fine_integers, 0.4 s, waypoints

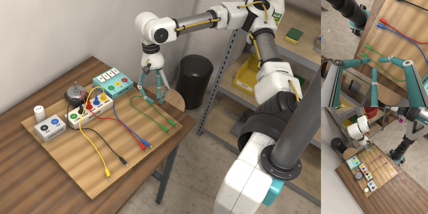R 444 -234 951, -30 6 -95, 94 -14 -31, 26, tips 0 -19 199, 17 9 199, -17 10 200. Camera 64 488 1807, 30 -60 -74, -81 -57 13
44448,-23440,95075,-21885,-18762,2834,2551,0,-1899,19946,1652,944,19938,-1662,1011,19991

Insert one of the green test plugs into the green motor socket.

39006,-26021,88449,-18831,-16114,6532,2551,0,-1881,19962,1653,963,19968,-1695,1000,19996
